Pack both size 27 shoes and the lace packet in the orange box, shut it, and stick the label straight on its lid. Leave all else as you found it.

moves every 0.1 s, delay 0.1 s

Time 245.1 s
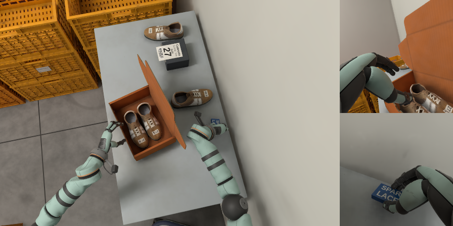C572 R550800335498592539600502501031t513517604i517558605m503563605e558761248 L452767318556570545515545412053t513493605i518428605m503428605e384773225

R482447494497487508500e507481504
R478450491500487508500
R475453489503488509500
R474455487506490510500
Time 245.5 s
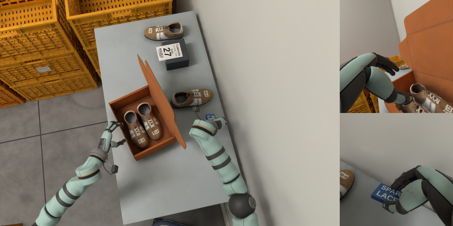C572 R542777333481592533597513519031t513517604i518558605m503562605e562755250 L452768318556570545515545412053t513493605i518428605m503428605e384773225

R474456485508491511500
R475458482510491512500e505502500
R477461480511491512500
R481465478511491512500t499510498
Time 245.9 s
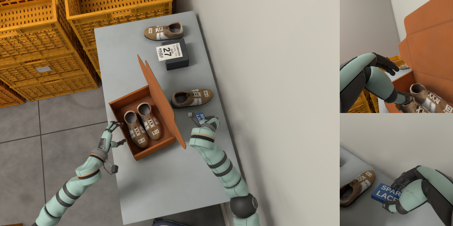C572 R529758327461583540590525535031t513517604i518558605m503562605e563755250 L452768318556570545515545412053t513493605i518428605m503428605e384773225

R485468477510491513500
R489471477510491514500e511510499
R491474476510491514500e521506499
R494477475510491513500e528502498
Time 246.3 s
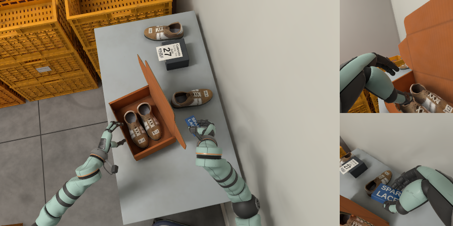C572 R522744318441567545578534552031t513517604i518558605m503562605e567760250 L452767318556570545515545412053t513493605i518428605m503428605e384773225

R495478475510491513500e530502497
R496480475509491514500e523507496
R501499499500500501500
L503499500
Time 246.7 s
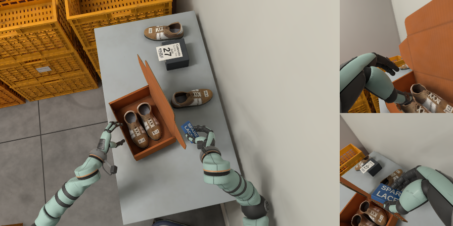C572 R519737311430555546569537562031t513517604i518558605m503562605e574761249 L452767317556569545515545412053t513493605i518428605m503428605e384773225

hold
hold
hold
Rt500507499i499499500m501494498
R501498498 B497504497
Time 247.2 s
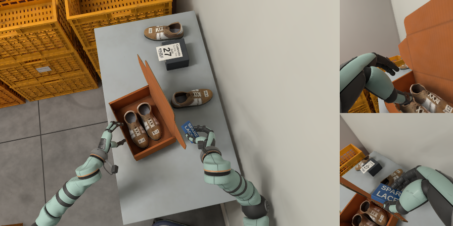C572 R519737311429554546569538562031t513517604i518558605m503562605e574761249 L452767318556570545515545412053t513493605i518428605m503428605e384773226

B491512491
B485520485
B480527480
B474535475
